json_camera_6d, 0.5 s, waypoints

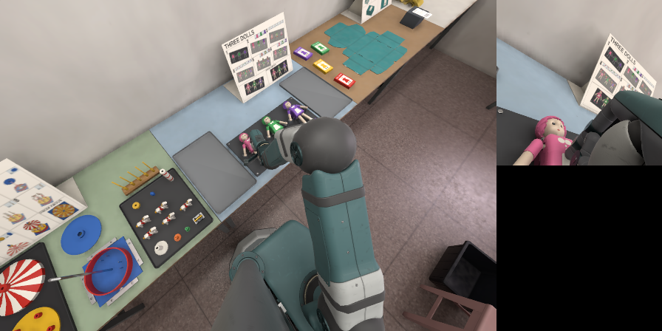R 18 -113 861, -16 9 98, -17 -98 6, 0, tips 21 44 81, 17 48 125, 6 44 75. Base. Head 53 66. Camera 1602, 0 -41 -91
{"arm": {"position": [0.018, -0.113, 0.861], "rotation": [-0.973, 0.157, -0.168, -0.170, -0.983, 0.064], "gripper": 0.000, "thumb": [0.021, 0.044, 0.081], "index": [0.017, 0.048, 0.125], "middle": [0.006, 0.044, 0.075]}, "base": [0.000, 0.000, 0.000], "head": [0.930, 1.151]}

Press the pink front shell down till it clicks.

{"arm": {"position": [0.018, -0.112, 0.863], "rotation": [-0.973, 0.154, -0.171, -0.167, -0.984, 0.064], "gripper": 0.000, "thumb": [0.021, 0.045, 0.081], "index": [0.016, 0.048, 0.125], "middle": [0.006, 0.044, 0.075]}, "base": [0.000, 0.000, 0.000], "head": [0.929, 1.150]}
